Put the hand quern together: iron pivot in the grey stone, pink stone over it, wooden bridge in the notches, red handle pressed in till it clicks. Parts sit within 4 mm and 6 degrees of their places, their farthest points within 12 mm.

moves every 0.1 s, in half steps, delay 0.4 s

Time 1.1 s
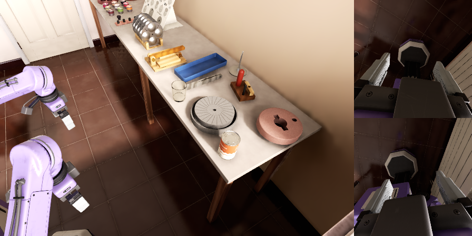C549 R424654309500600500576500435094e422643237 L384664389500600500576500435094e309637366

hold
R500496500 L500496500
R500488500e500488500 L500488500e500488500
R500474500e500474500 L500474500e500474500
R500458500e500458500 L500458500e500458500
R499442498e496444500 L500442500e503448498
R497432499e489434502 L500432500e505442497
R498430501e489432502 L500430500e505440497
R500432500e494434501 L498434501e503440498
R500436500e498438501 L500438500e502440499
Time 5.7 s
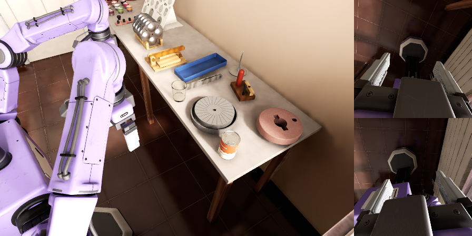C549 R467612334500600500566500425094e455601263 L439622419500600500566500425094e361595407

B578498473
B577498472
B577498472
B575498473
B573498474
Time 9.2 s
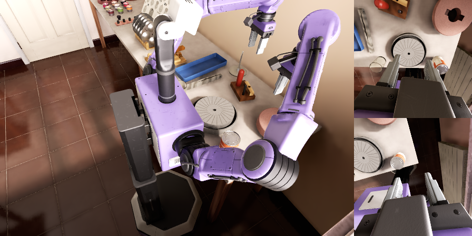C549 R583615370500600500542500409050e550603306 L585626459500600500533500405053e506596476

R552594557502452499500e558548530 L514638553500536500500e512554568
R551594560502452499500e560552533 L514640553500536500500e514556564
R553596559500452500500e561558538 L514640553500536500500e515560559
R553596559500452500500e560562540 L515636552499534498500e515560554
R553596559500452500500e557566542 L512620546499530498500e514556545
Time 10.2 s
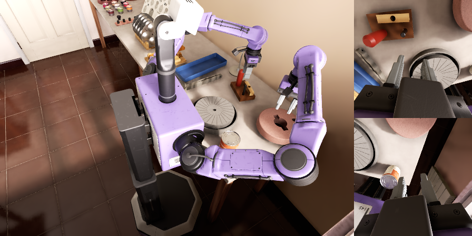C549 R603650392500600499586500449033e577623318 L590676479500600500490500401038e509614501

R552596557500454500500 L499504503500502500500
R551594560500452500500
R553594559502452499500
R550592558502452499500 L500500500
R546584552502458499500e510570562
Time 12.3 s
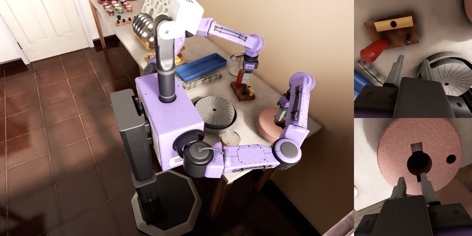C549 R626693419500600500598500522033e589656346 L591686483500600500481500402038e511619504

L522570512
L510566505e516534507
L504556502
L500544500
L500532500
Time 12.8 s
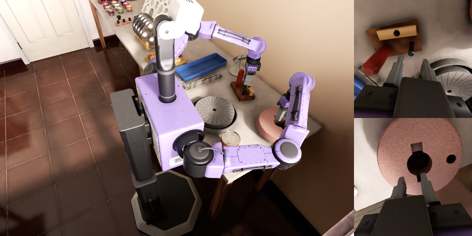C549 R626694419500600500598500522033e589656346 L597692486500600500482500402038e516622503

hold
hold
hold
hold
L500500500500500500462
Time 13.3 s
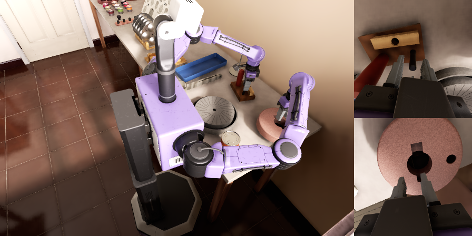C549 R626694419500600500598500522033e589656346 L598703487500600500482500402038e518628504

hold
L500500500
hold
hold
hold
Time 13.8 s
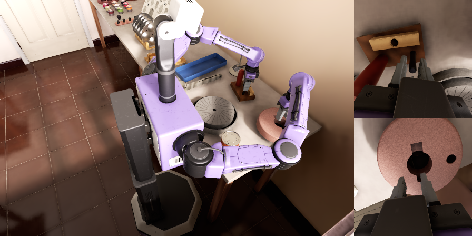C549 R626693419500600500598500522033e589656346 L598704487500600500482500402014e519628504

L500482500
L497464499500502500500
L491444494500510500500
L481434484500522500500
L457432465500532500500
L431434446500536500500e448464518
L411442428500536500500e438462522
L396448419500534500500e434464522
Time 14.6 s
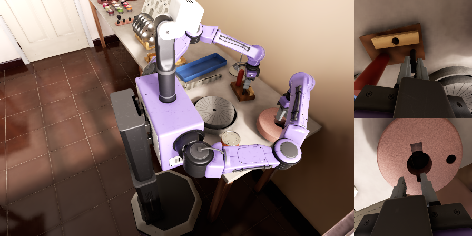C549 R626694419500600500598500522033e589656346 L598700486500600500481500402013e518626503

L390456413498534501500e436464518
L388460410498536501500e440468513
L385464409499534503500e445470510
L385466409501534502500e449472505
L386470411501532502500e454474502
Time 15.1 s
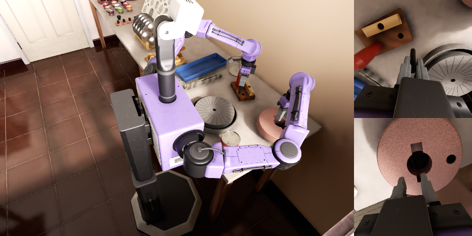C549 R626694419500600500598500522033e589656346 L586688477501600500461501408013e508619506

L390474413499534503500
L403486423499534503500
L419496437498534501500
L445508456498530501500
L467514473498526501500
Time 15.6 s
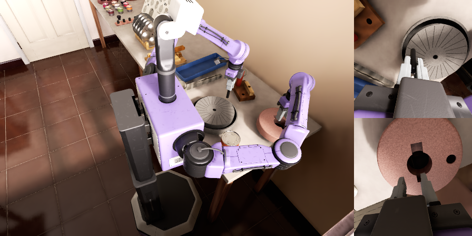C549 R626694419500600500598500522033e589656346 L565681459501600500441501419013e498613508

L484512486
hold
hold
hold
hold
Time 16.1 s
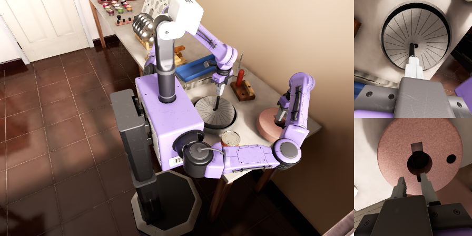C549 R626693419500600500598500522033e589656346 L551680448501600500426500433000e494611508

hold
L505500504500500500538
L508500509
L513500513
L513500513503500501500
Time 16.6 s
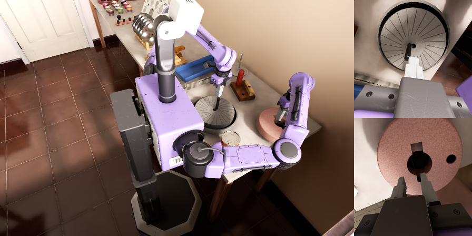C549 R626693419500600500598500522033e589656346 L550681447500600499423500436000e494612508

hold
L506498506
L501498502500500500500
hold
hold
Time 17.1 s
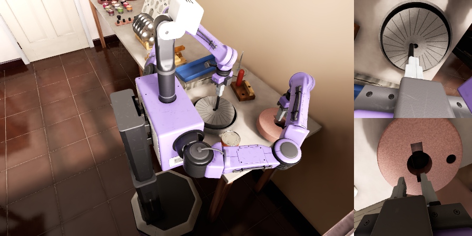C549 R626693419500600500598500522033e589656346 L552681449500600499423500436000e494612509

L500500500
hold
hold
L500516500
L499532498
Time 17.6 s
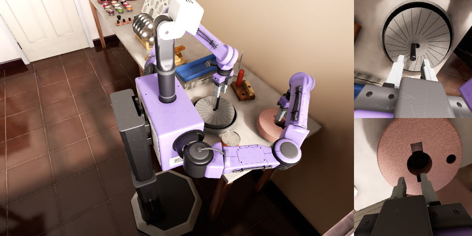C549 R626693419500600500598500522033e589656346 L552681449500600500423500436038e494612508

L499548498
L499554498
L500548500
L500538500
hold
L497512499
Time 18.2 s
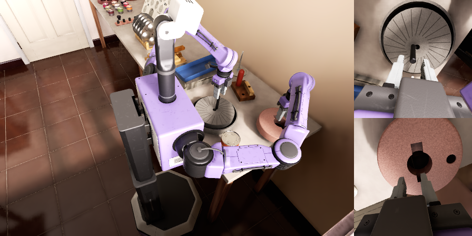C549 R626693419500600500598500522033e589656346 L552685449500600500423500436038e495613509

Le503508505
hold
L500500500
hold
hold
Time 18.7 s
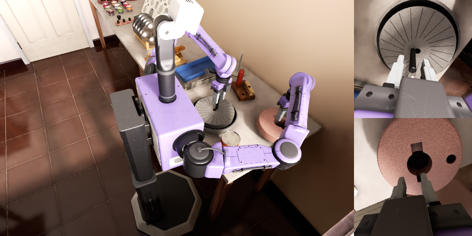C549 R626693419500600500598500522033e589656346 L552692449500600500423500436038e498614509

L500500500500500500462
hold
hold
hold
hold
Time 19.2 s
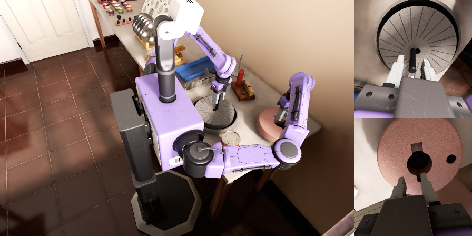C549 R626693419500600500598500522033e589656346 L552692449500600500423500436038e498615510

hold
L499492498
L496484498
L490480495
L484482493
L483488492
L484492493
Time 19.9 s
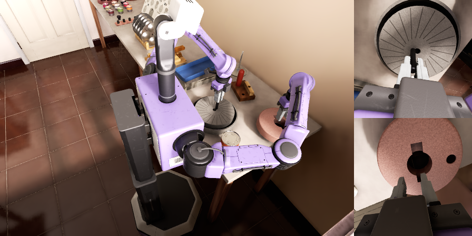C549 R626694419500600500598500522033e589656346 L552692449500600500423500436014e498615510

L490496495
L493498497
hold
hold
hold
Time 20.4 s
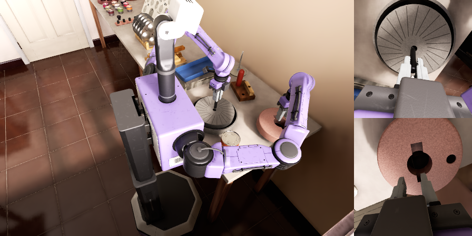C549 R626693419500600500598500522033e589656346 L550689448500600500423500436014e496614509

L500508500
L502516499
L502524499
L502524499
L500526500
L499530498
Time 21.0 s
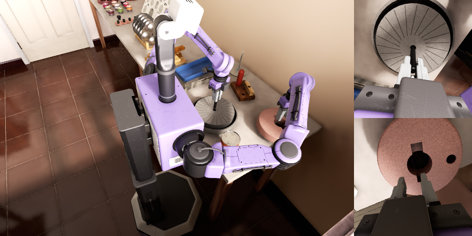C549 R626693419500600500598500522033e589656346 L549689448500600500423500436014e496613509

L497534499
L499534498e515516505
L500530500
L500524500
hold
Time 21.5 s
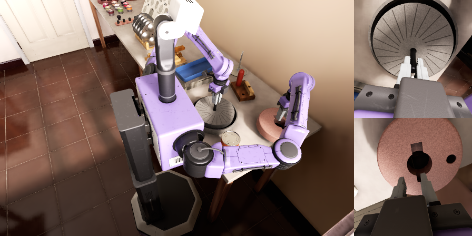C549 R626693419500600500598500522033e589656346 L549694448500600500423500436014e498615509

hold
L500502500
hold
hold
L500500500500500500523
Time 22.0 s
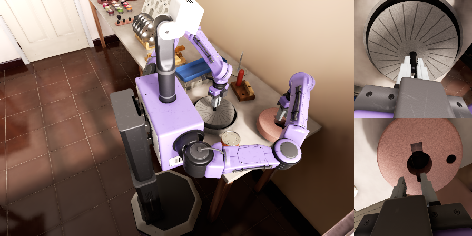C549 R626694419500600500598500522033e589656346 L549699448500600500423500436014e500617510

hold
hold
hold
hold
hold
hold
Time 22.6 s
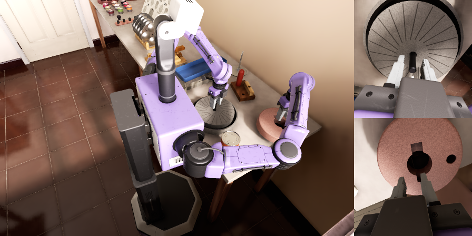C549 R626693419500600500598500522033e589656346 L549700448500600500423500436037e500617510

R501502502 L500498500
R508514509 L500482500
R519530519 L501460502
R524554523 L505436516500504500500
R524572523 L510422536500510500500
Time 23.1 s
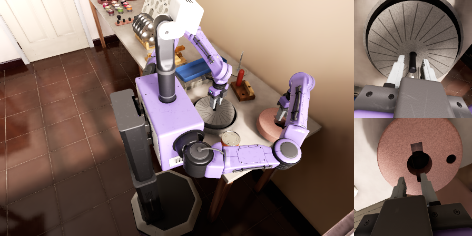C549 R626693419500600500598500522033e589656346 L549700448500600500423500436037e500617510

R515578517e496544521 L520424570500514500500e445510529
R508572509 L528434603500516500500e443526540
R503558505 L536450626500514500500e445538544
R501542502 L540462640500512500500e450540540
R500526500 L541470646500512500500e458542535
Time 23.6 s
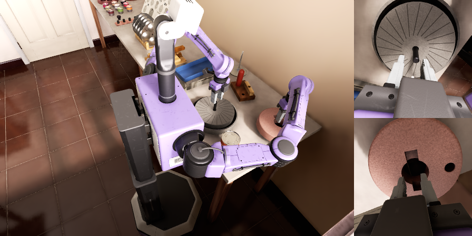C549 R630701422500600500598500522033e589659350 L550691450500600500422500438037e496615510

L542472648502514499500e467540530
L540476649503516501500
L541476651503516501500
R500500500 L541478651503516501500
L541478646503514501500
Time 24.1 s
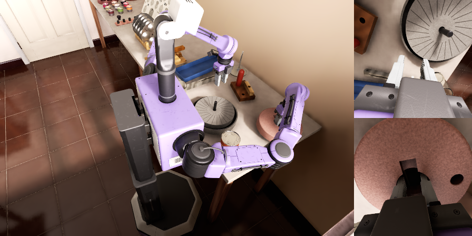C549 R630711423500600500598500522033e588665351 L557681474500600499416500445037e486621518

L536480631502512499500
L530484609502510499500
L521488579502508499500e511512503
L515492554
hold
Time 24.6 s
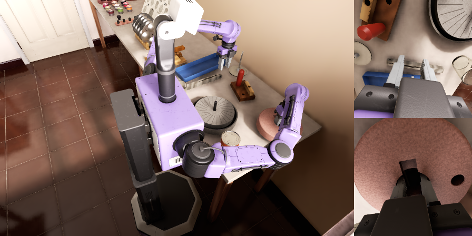C549 R630711423500600500598500522033e588665351 L565676502500600499411500454037e483627521

hold
hold
hold
hold
R500498500500498500521 L500500500
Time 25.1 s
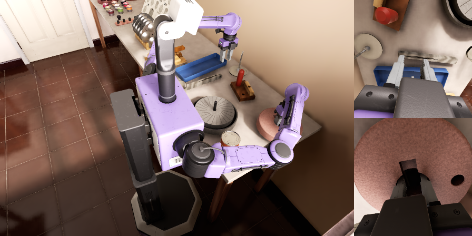C549 R630711423500600500598500522033e588665351 L568675515500600500409500458037e484628521

R500496500
hold
hold
hold
hold
hold
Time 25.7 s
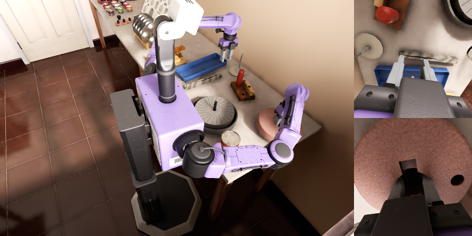C549 R630711423500600500598500522039e588665351 L568675515500600500409500458037e485629521

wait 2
R500484500
R500472500
R497454499500500500500
R489432502
R467406511502502499500e504456502
R439392519502502499500
R412392529
R392400534
R378412538502500499500e499444498
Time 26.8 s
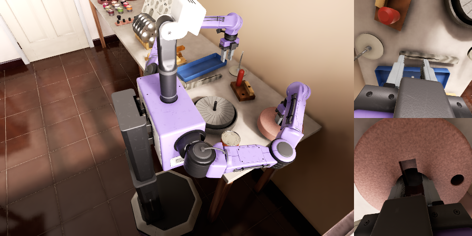C549 R631708423499600499598501522039e589664351 L569675516500600500409500458037e485629521

R370422540502502499500e497448507
R365428541e495450515
R363432540e493448519
R361436541e490446525
R361436541502500499500e487442532
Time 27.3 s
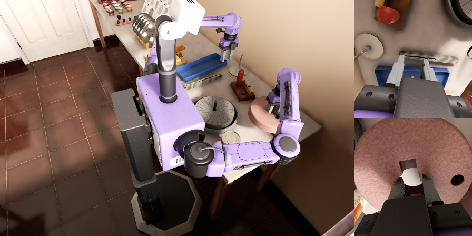C549 R614693428500600499598500520039e589655350 L569675516500600500409500458037e485628521

R363436540e482438539
R360436540500502500500e478438544
R362438539e474440549
R360442540e470442554
R363450540e467446558
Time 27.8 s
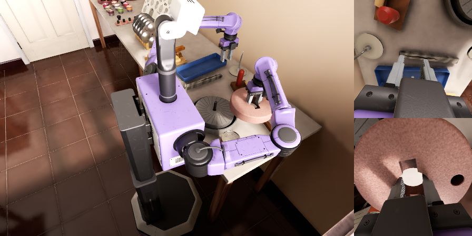C549 R589685436500600499598500519039e588647353 L569675516500600500409500458037e485628522

R366464538503500501500e466454559
R386484533502502499500e470468551
R409504523e479488541
R443514514
R468512506
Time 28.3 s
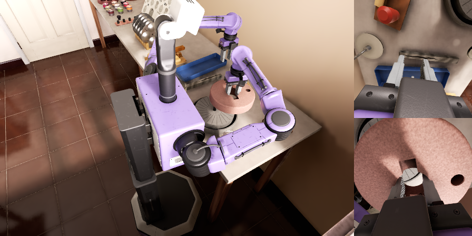C549 R564677444500600499598500518039e583637362 L569675516500600500409500458037e485628521

R487504501501500502500
hold
hold
hold
hold
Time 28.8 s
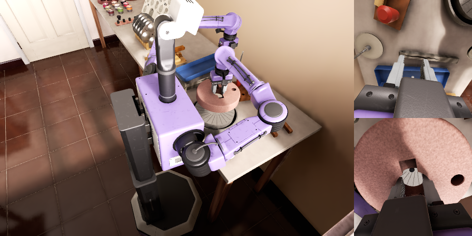C549 R550681448501600499599500517039e580635370 L568675516500600500409500458037e485629521

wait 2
R496496498
R496512498
R495534496
R495550496e508530502
R495558496e509540504
R495560496e510542501
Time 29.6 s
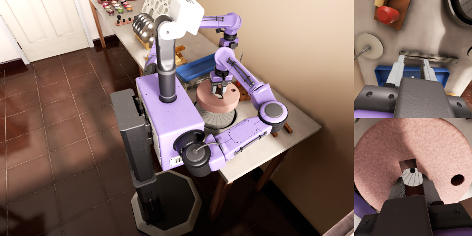C549 R550682448500600500599500517039e580636370 L569675516500600500409500458037e485629521

R495552496e507536503
R495538496e504526502
R497526495e503518501
R498518497e501514502
R499514498
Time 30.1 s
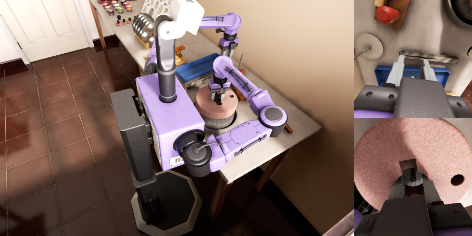C549 R549693448500600500599500517039e582643371 L569675516500600500409500458037e485628521

R500512500
R500504500
hold
hold
hold
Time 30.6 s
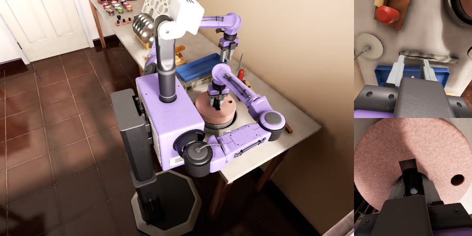C549 R549702448500600500599500517039e583649371 L568675516500600500409500458037e485628521

hold
hold
R499502498500500500494
hold
hold
hold
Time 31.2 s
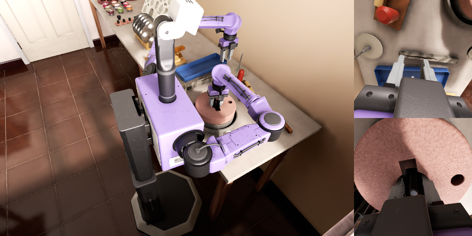C549 R549702448500600500599500517039e583649371 L568675515500600500409501458037e485629522

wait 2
R500480500 L517500489500504500500
R500460500 L538500479500508500500
R500434500e494462501 L570502461500512500500
R503418493e494452494 L597504447500516500500
R511410472e499444475 L617512435500520500500
